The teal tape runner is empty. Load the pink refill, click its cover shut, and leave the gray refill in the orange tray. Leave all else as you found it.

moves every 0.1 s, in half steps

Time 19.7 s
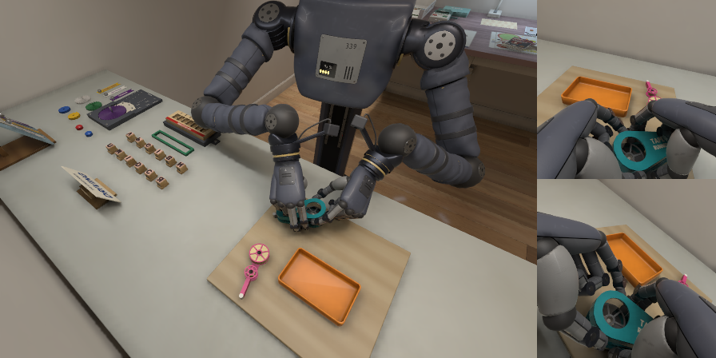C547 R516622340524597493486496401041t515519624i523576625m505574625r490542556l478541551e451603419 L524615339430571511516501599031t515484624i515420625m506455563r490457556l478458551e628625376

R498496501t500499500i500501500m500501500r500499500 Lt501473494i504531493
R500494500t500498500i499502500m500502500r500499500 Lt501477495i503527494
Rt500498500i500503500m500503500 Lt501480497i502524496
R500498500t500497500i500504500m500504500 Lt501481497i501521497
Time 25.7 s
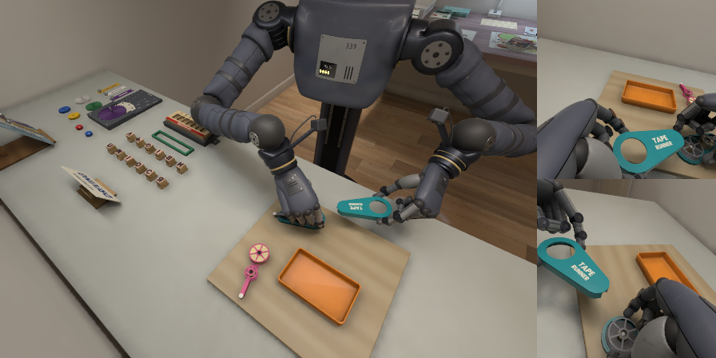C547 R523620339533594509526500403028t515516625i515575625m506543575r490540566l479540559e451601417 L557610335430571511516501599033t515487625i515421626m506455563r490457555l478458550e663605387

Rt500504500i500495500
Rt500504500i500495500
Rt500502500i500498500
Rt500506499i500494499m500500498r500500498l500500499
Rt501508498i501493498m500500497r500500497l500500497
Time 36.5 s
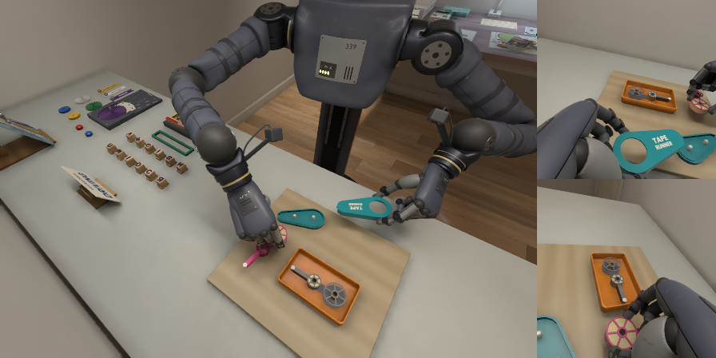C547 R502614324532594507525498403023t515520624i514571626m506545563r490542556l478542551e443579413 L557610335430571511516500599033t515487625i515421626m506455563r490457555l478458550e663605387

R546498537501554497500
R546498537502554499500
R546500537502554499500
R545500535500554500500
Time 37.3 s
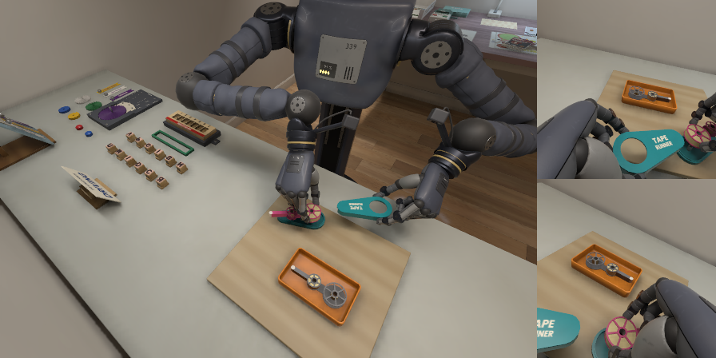C547 R521614338528594481450498414023t515520624i514571626m506545563r490543556l478542551e448580409 L557610335430571511516501599033t515487625i515421626m506455563r490457555l478458550e663605387

R519518514500524500500e526506480
Re513498490
R501500502
R499500503502500499500
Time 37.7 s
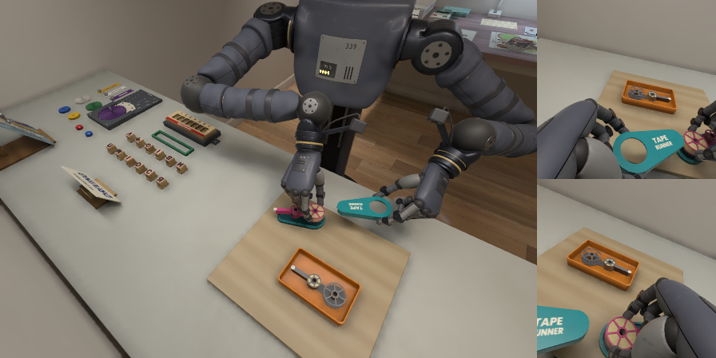C547 R523616339527594479443498418023t515520624i514571626m506545563r490543556l478542551e452581407 L557610335430571511516501599033t515487625i515421626m506455563r490457555l478458550e663605387

hold
hold
R499506498501498502500
R499510498
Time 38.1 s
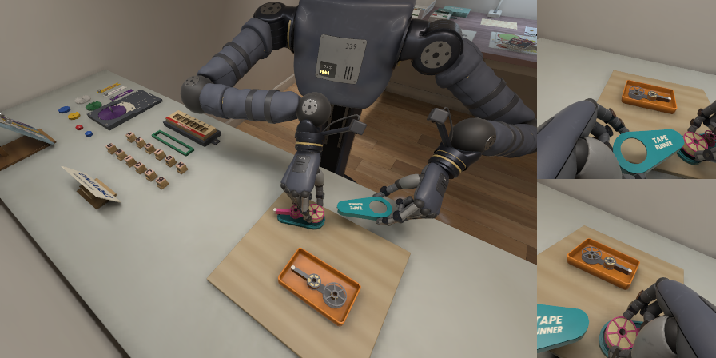C547 R522617339527594480444498417023t515520624i514571626m506545563r490543556l478542551e452581407 L557610335430571511516501599033t515487625i515421626m506455563r490457555l478458550e663605387

R499512498
R500512500
R500512500
R500510500
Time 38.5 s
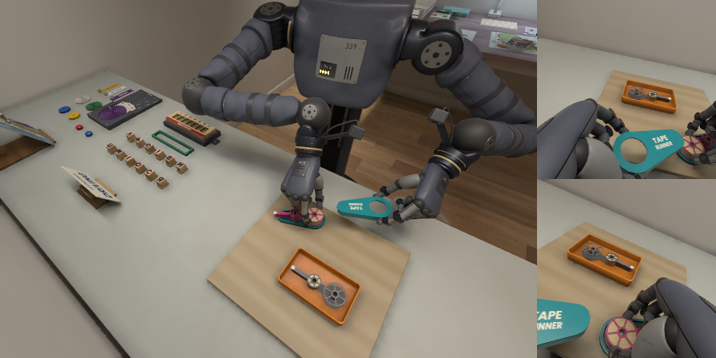C547 R522620339527594480444498417023t515520624i514571626m506545563r490543556l478542551e452583407 L557610335430571511516501599033t515487625i515421626m506455563r490457555l478458550e663605387

hold
hold
Rt500511498i502489497
Rt500504499i501496499
Rt500499500i500501500
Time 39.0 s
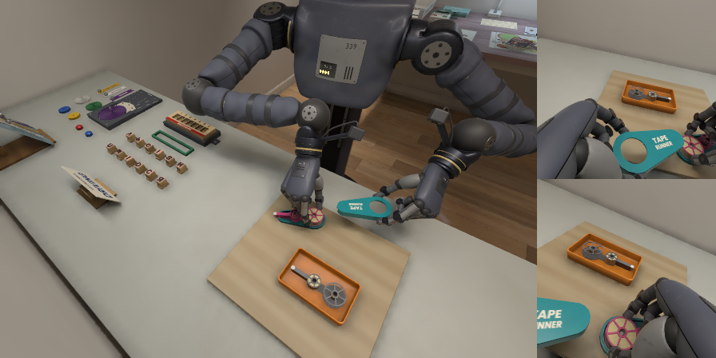C547 R522620339527594480444498417024t515520624i515571625m506545563r490543556l478542551e452583407 L557610335430571511516501599033t515487625i515421626m506455563r490457555l478458550e663605387

Rt500498500i499502500
Rt501497500i500503500
Rt500496500i500504500
Rt500493500i500509500m500499505r500498504l500498504
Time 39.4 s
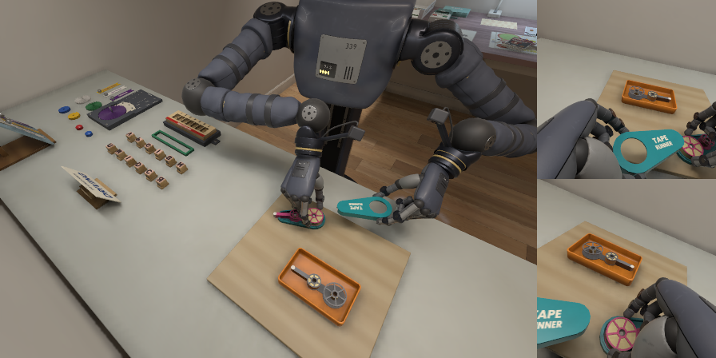C547 R522620339527594480444498417029t515516624i515575625m506545563r490543556l478542551e452583407 L557610335430571511516501599033t515487625i515421626m506455563r490457555l478458550e663605387

Rt500495500i500507500m500498507r500499503l500499503
Rt500498500m500499507r500498506l501498506
Rm500500506r500500504l501500503
Rr500500504l500500503
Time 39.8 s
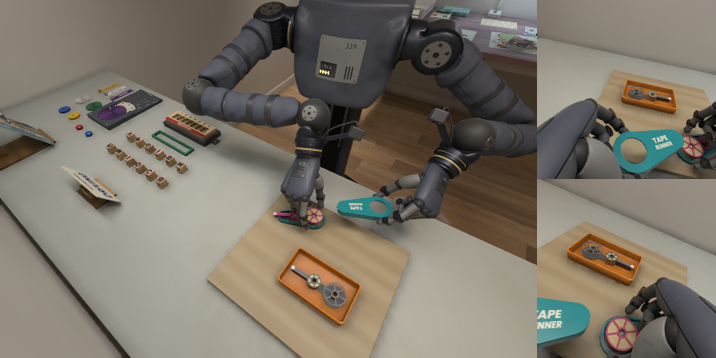C547 R522620339527594480444498417036t515512624i514582625m506543571r490541562l478540556e452583407 L557610335430571511516501599033t515487625i515421626m506455563r490457555l478458550e663605387

Rr500500502l500500502
Rm500500501r500500502
hold
R498496501r500500502l501500501
R498482501r500499501
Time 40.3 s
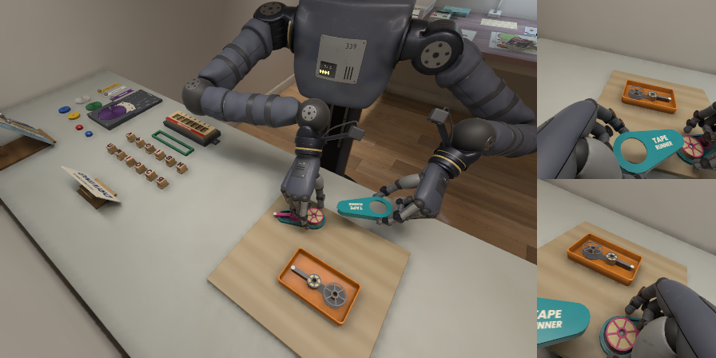C547 R522620339527594480444498417036t515512624i514582625m506543574r490541565l478540559e452583407 L557610335430571511516501599033t515487625i515421626m506455563r490457555l478458550e663605387

R496468502500496500500r500499501l500499501
R483466501500484500500
R466470501500472500500
R447478503502460499500
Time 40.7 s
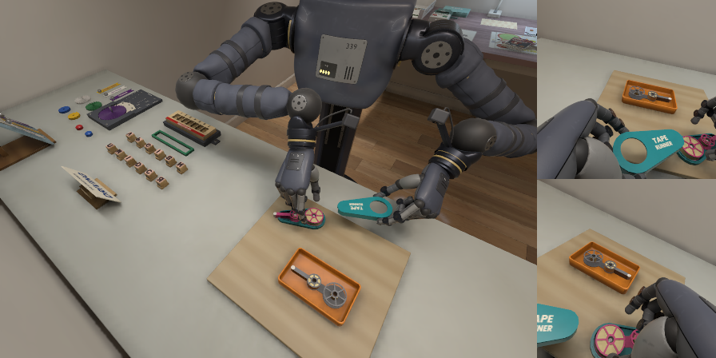C547 R519613339528594483454498411036t515512624i514582625m506543574r490540566l478539560e447579410 L557610335430571511516501599033t515487625i515421626m506455563r490457555l478458550e663605387

R438488502502450499500e433480563
R438490502501448497500e441480562
R445492504501454497500
R459492500501466497500
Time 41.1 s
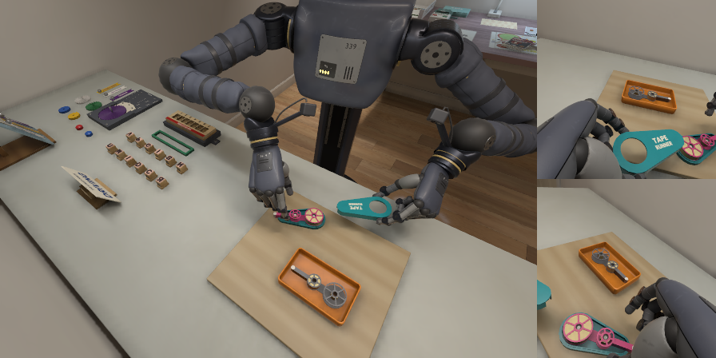C547 R506611341533594496489500401036t515512624i515582625m506543574r490540566l478539560e434576423 L557610335430571511516501599033t515487625i515421626m506455563r490457555l478458550e663605387

R471494499499476498500
hold
R496500502500496500500
hold
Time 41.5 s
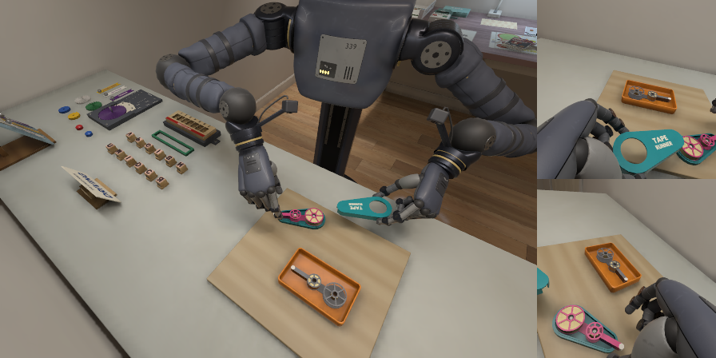C547 R502610341534594500500500400036t515512624i515582625m506543574r490540566l478539560e432575426 L557610335430571511516501599033t515487625i515421626m506455563r490457555l478458550e663605387

hold
Rt500504500i500496500 L476506504501502502500
Rt500512500i500488500 L450512506502502504500
Rt500512500i500488500 L427518507500500506500
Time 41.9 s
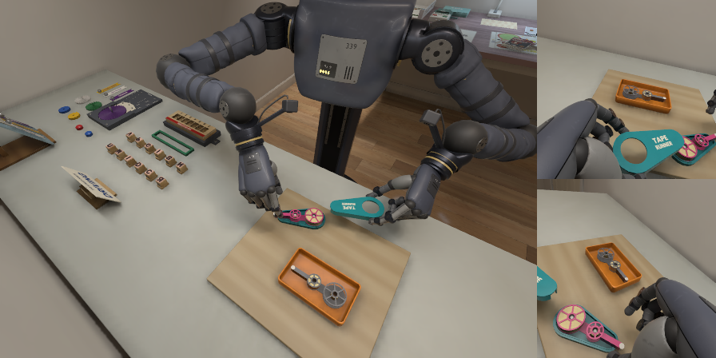C547 R502610341534594500500500400029t515517624i514577625m506543574r490540566l478539560e432575426 L552611336429570512517500599033t515487625i515421626m506455563r490457555l478458550e658609385

Rt500510500i500487500 L413522511500500506500
Rt500509500i501489500 L413524511502502506500
Rt500509500i500494500 L420522510502502504500
Rt500503500i500496500 L433518506
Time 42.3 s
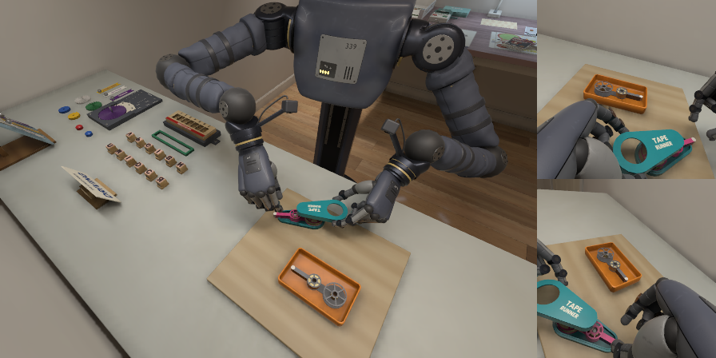C547 R502610341534594500500500400009t515529624i515563626m506543574r490540566l478539560e432575426 L533616338427567513518500598033t515487625i515421626m506455563r490457555l478458550e641622381

Rt500501500 L448512507
Rt501503499i501494499r500500499 L471506504
Rt500502500i500499500r499500500 L492502501
Ri500501500r500500501 L503502501501500502500
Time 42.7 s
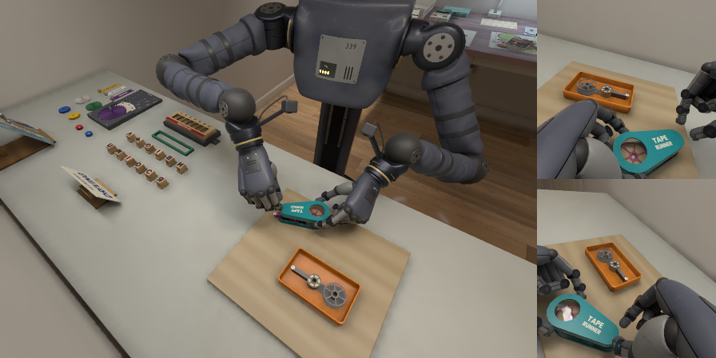C547 R502610341534594500500500400004t515532624i516559625m506543574r490540566l478539560e432575426 L526618338427567513518500598033t515487625i515421626m506455563r490457555l478458550e633625380

L503500501
hold
hold
Rr500500499 L496504500
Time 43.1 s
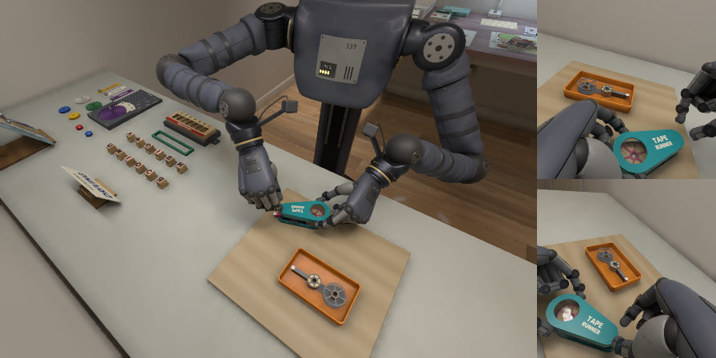C547 R502610341534594500500500400005t515532624i516561626m506543574r490540567l478539560e432575426 L526618339426566513518500598033t515487625i515421626m506455563r490457555l478458550e633625380

L494510500501498502500
L496512500
L498510501499498503500
L501508502499500503500
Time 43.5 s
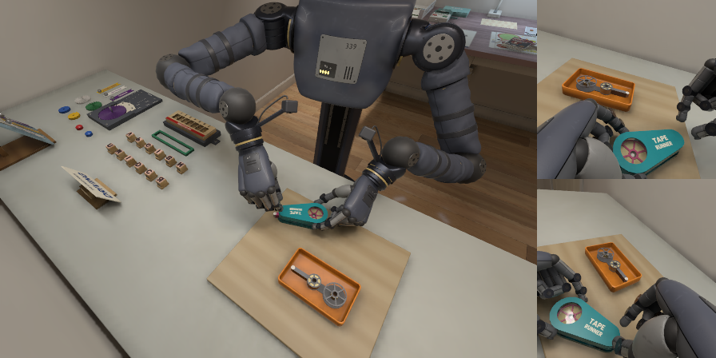C547 R502610341534594500500500400005t515532624i516561626m506543574r490540566l478539560e432575426 L525620338425565513516500599033t515487625i515421626m506455563r490457555l478458550e633627382

L503506501501502502500
L502506499502502504500
L500506500500500506500
L498504501
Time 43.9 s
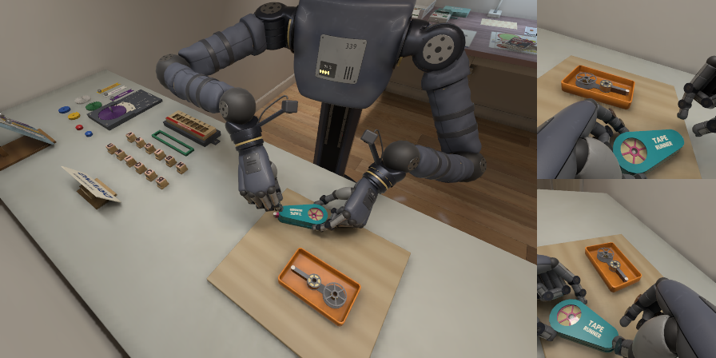C547 R502610341534594500500500400005t515532624i516561626m506543574r490540566l478539560e432575426 L525621339423563513517500598033t515487625i515421626m506455563r490457555l478458550e634627384

L496502502
L496502500
L496500500
L496500500500500496500
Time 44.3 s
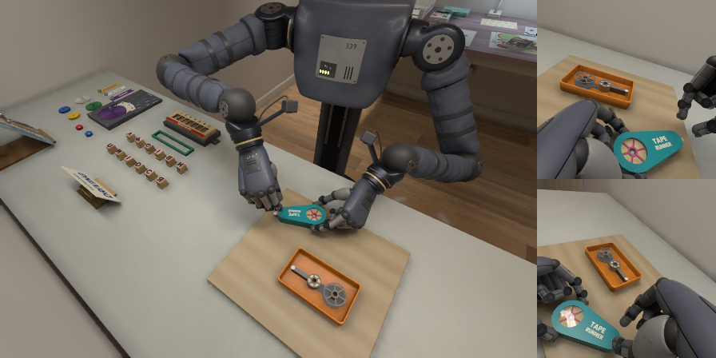C547 R502610341534594500500500400005t515532624i516561626m506543574r490540566l478539560e432575426 L524622339423562513517500599033t515487625i515421626m506455563r490457555l478458550e633628384

L498500501500502494500
L500500500500504494500
hold
L498502501499500498500
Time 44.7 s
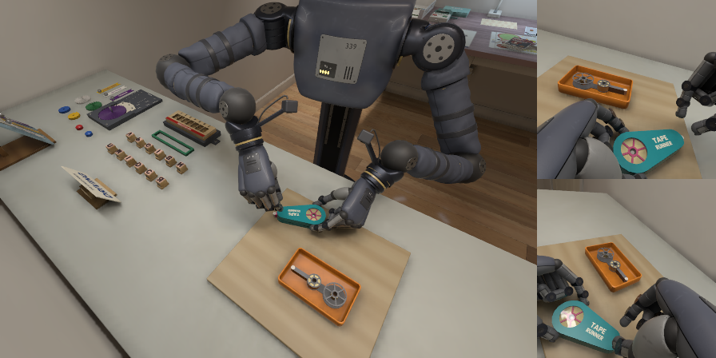C547 R502610341534594500500500400005t515532624i516561626m506543574r490540566l478539560e432575426 L524622339426565515519500598033t515487625i515421626m506455563r490457555l478458550e633627382

L498502501499496498500
L500500500501494497500
hold
L500502500500500500500
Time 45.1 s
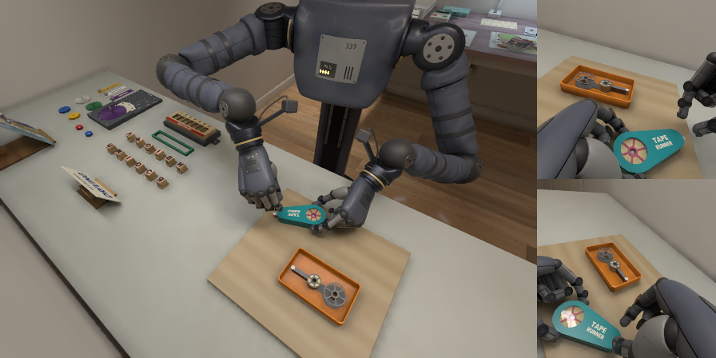C547 R502610341534594500500500400005t515532624i516561626m506543574r490540566l478539560e432575426 L524622339426566512516499599033t515487625i516421626m506455563r490457555l478458550e631627382

hold
L500500500501502502500
hold
hold
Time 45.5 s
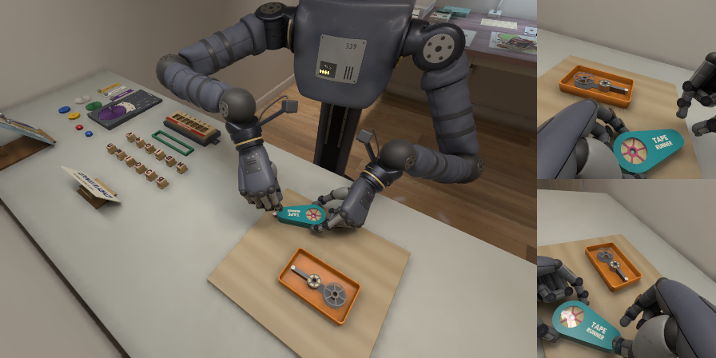C547 R502610341534594500500500400005t515532624i516561626m506543574r490540566l478539560e432575426 L524622339426566513517499599033t515487625i516421626m506455563r490457555l478458550e632627382

R521506498
R542512497
R555518496
R554520494
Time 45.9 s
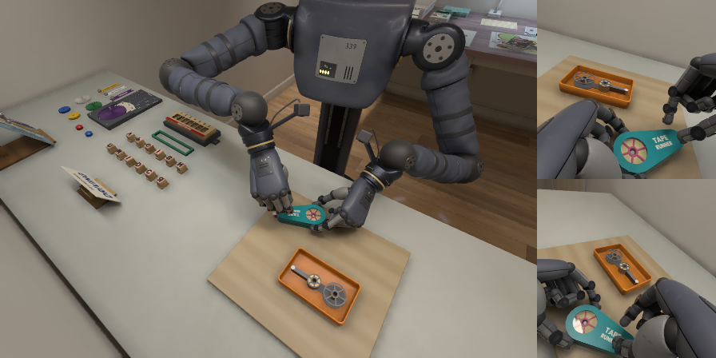C547 R510612340534594500500500400005t515532624i516561626m506543574r490540566l478539560e436577422 L524622339426565513517499599033t515487625i516421626m506455563r490457555l478458550e632627382

R538524497
R517526499
R504520500500498500500
R500514500
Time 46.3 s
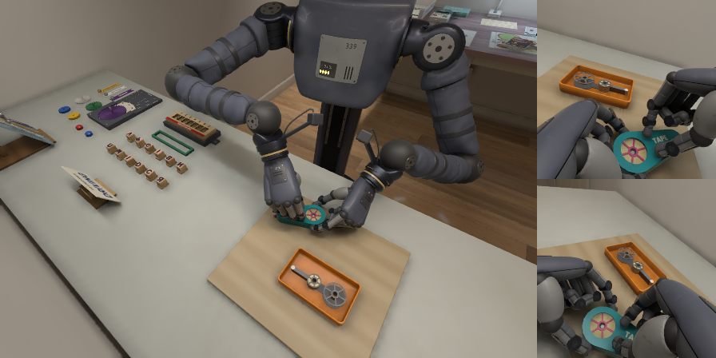C547 R515617340534594500501500400005t515532624i516561626m506543574r490540566l478539560e438580419 L524622339426566513517499599033t515487625i515421626m506455563r490457555l478458550e632627382

R500514500e500498500
R500518500 Lt502485498
R500522500
R500526500
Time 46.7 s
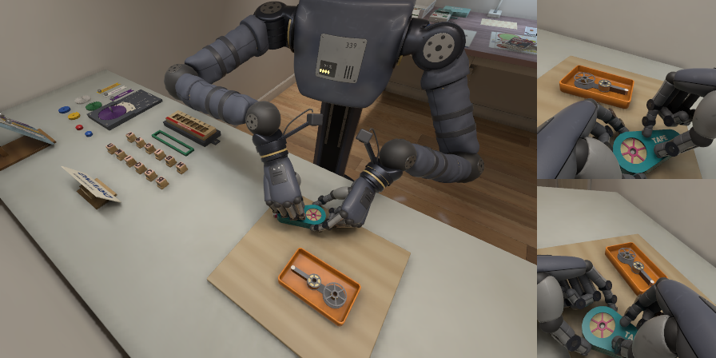C547 R515617340534594500501500400005t516532624i516561625m506543574r490540566l478539560e438579419 L524622339426566513517500599033t515486625i515421626m506455563r490457555l478458550e632627382

R500530500t499501500
R500534500
hold
hold
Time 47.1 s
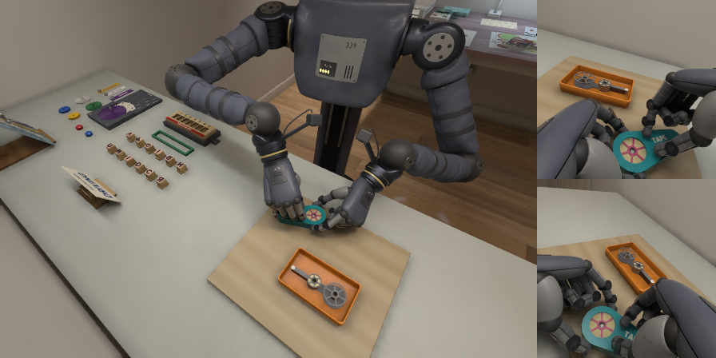C547 R515617340535594500501499400005t516532624i516561625m506543574r490540566l478539560e438580419 L524622339426566513517500599033t515486625i515420626m506455563r490457555l478458550e632627383

R500510500t498491500i499511500
R496490500t498480500i499522499
R472472501t498474500i499526499
R448460507t500484499i500513499
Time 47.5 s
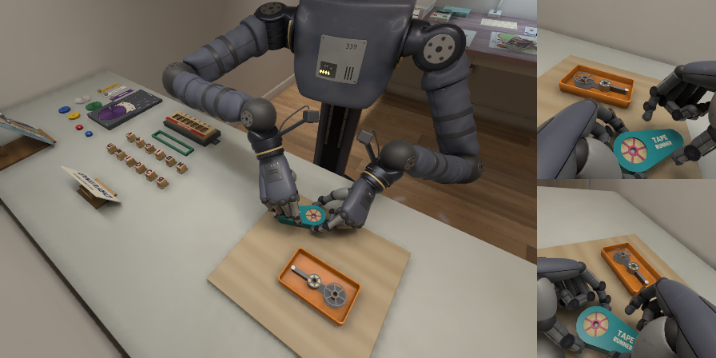C547 R511614340534594501501500400037t514512624i515584625m506543574r490540566l478539560e437578420 L524622338426565513517499599033t516486625i515421626m506455563r490457555l478458550e632627382

R440468508t501497500i500501500 L499494503
R448482505t501503500i500496501 L500490500
R468492502i500496501 L502490499
L502490499
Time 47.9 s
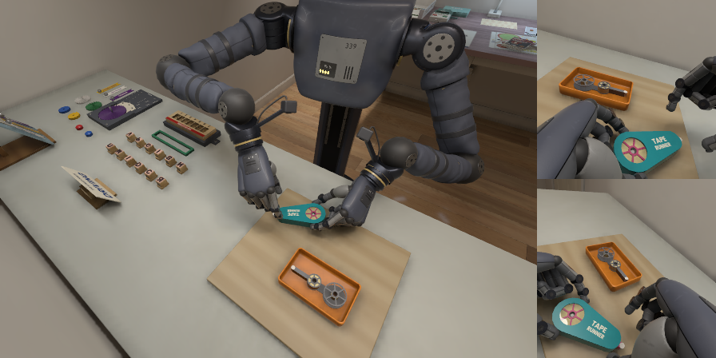C547 R502610341534594500501500400035t515512624i515581625m506543574r490540566l478539560e432576426 L524620339426566513517499599033t516486625i515421626m506455563r490457555l478458550e632627382

hold
R502500499
hold
hold
L500504500
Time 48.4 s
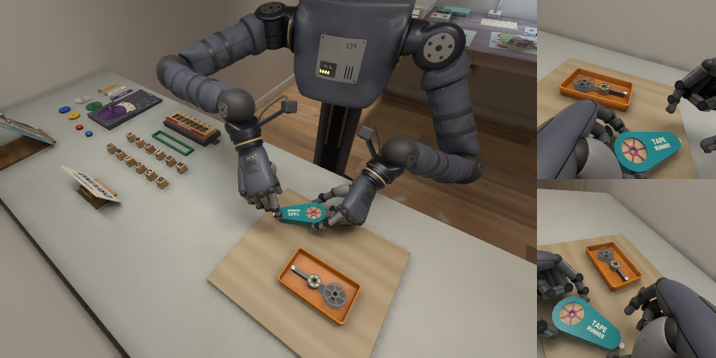C547 R502610341534594500501500400034t515513624i515580625m506543574r490540566l478539560e432576426 L524619339426566513517499599033t516486625i515421626m506455563r490457555l478458550e632627381

L500508500
L500512500
L500512500
hold
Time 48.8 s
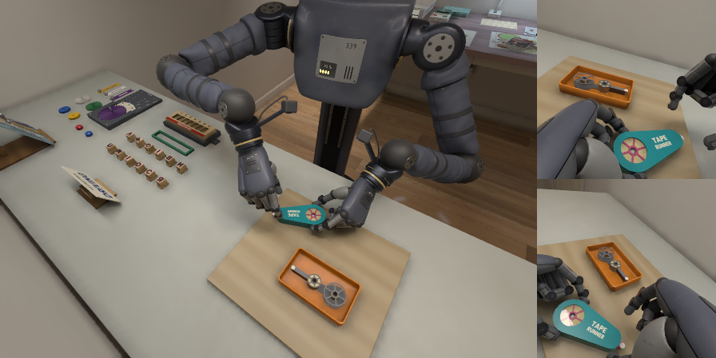C547 R502610341534594500501500400034t515513624i515580625m506543574r490540566l478539560e432575426 L524622339426566513517499599033t516486625i515421626m506455563r490457555l478458550e632627382

L501502502
hold
hold
Rt500496500i500505500 Lt501489499i501512499
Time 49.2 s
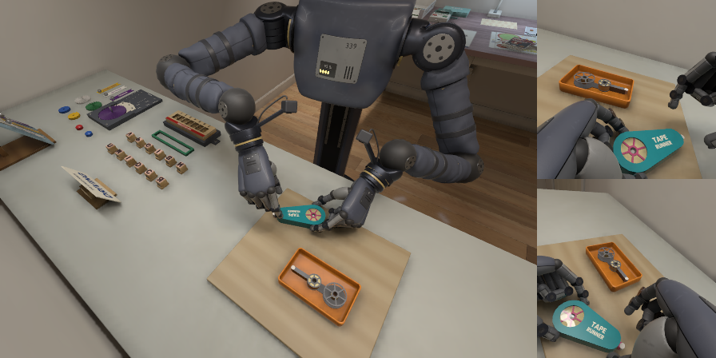C547 R502610341534594500501500400034t515513624i515580625m506543574r490540566l478539560e432576426 L524622339426565513517499599033t516486625i515421626m506455563r490457555l478458550e632627383

Rt500495500 Lt500496500i500504500
Ri500504500 Lt500501500i500499500
Lt500502500i500498500
Lt500503500i500497500
